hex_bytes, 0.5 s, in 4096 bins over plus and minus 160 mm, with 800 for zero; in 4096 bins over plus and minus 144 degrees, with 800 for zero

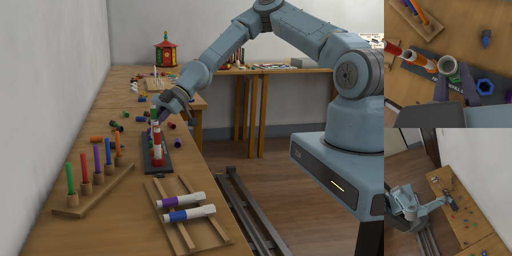R -103 274 905, -60 62 -50, -64 1 77, 17. Base. Camera 361, 0 30 95, 100 0 0

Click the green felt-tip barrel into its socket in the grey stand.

7D07F18218077FC7F3FFF800800800
